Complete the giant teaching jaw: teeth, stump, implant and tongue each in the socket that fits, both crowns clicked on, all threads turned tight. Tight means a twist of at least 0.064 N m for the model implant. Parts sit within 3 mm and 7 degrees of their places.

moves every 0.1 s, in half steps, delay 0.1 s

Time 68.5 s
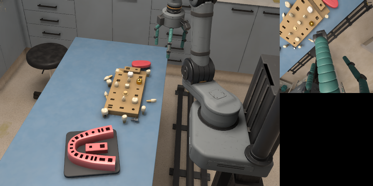C540 R546689561500600499512501599128e563596507

hold
B500497506
B500490520
B500482538
B499475552
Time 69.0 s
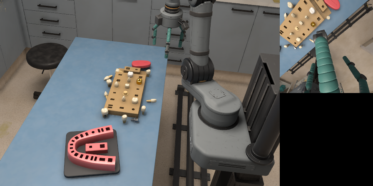C540 R543689561500600500508500600128e562596508

B498471560
B497472559
B497477549
B497485534
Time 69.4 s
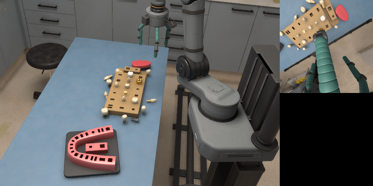C540 R527689561500600499491501600128e555596512

B498494515
hold
hold
hold
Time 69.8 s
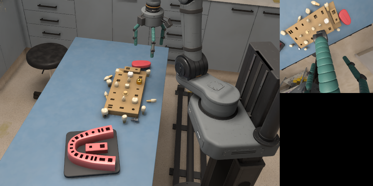C540 R524689560500600499487501599128e553597513

hold
hold
hold
hold
R494496523500490500460
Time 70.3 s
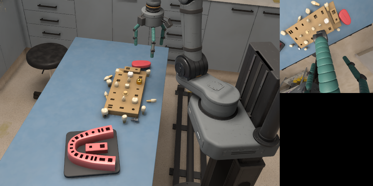C540 R524689560500600499487501599128e553596513

R488496547500478500460
R481510573500474500460
R478526589500472500460
R474542599501470502462
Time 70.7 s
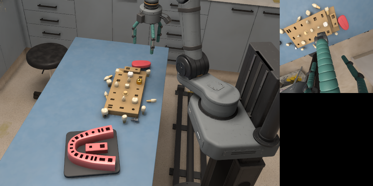C540 R521689569500600499475501597116e551599521

R472554603501470502500
R474566601504472502500
R475574596504474502500
R475584586504476502500
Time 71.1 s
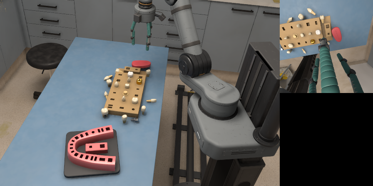C540 R516701590501600498454502589080e544611541

R479592574504476502500
R486592558504480502500
R488586539504486502500
R491570523504490502500
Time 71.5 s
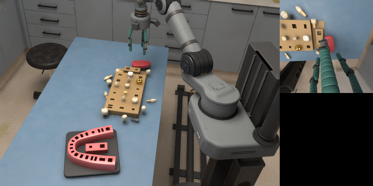C540 R512720605501600498440502580078e539630556

R496554512504494502500
R499530506
R500510500501500502500
hold
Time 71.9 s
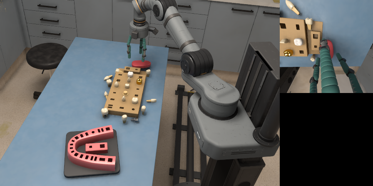C540 R511732608500600500436501577078e538637560

hold
R502504506500498500500
R504510509
R506524508500498500500
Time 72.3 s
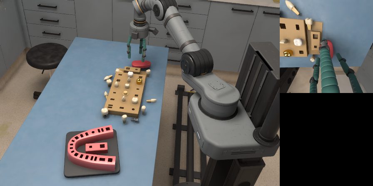C540 R511732608500600500436500577078e538637560

R502540503
R500546500
R497544499
R500530500
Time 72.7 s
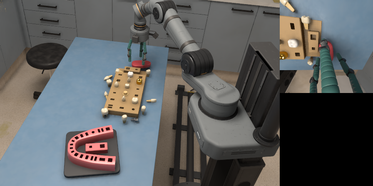C540 R512739609500600500435500576078e538642562

R501516502500500500460
R501504502500500500460
R500502500500500500460
R500500500500500500460
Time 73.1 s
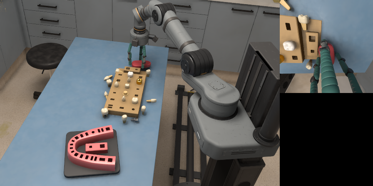C540 R512744609500600499435501576070e537644563

R500500500500500500490
R500500500500500500490
R500498500500500500490
R500488500
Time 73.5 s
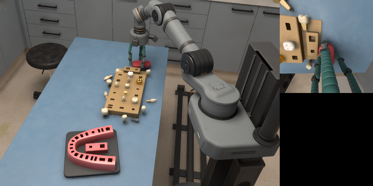C540 R512744609500600499435501576065e537644563

R499474498
R497454481
R492438459500504500500
R483434427500524500500
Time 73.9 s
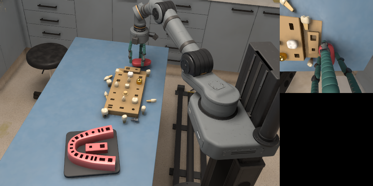C540 R511739608500600500435500576065e538640561

R477442400497546499500
R474454388499562498500
R472464382497572499500
R472472379496574498500
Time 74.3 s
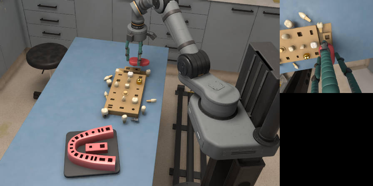C540 R507726590499600501460499592065e535621546

R474476381496574498500
R472480379497576499500
R471484377497578499500
R472486379497576499500
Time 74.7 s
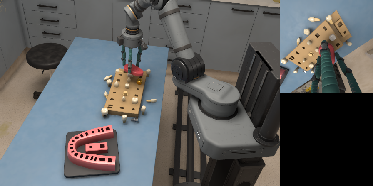C540 R501721565499600500515500599065e531610527

R471488380497576499500
R472490379497578499500
R472494379499578498500
R472496379499578498500
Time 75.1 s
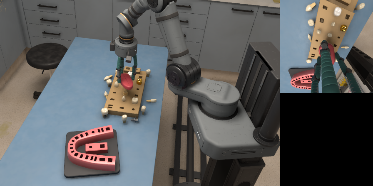C540 R495718539499600500566501575065e528604508

R471496380497578499500
R471498380497578499500
R472500382497576499500
R472504379497576499500
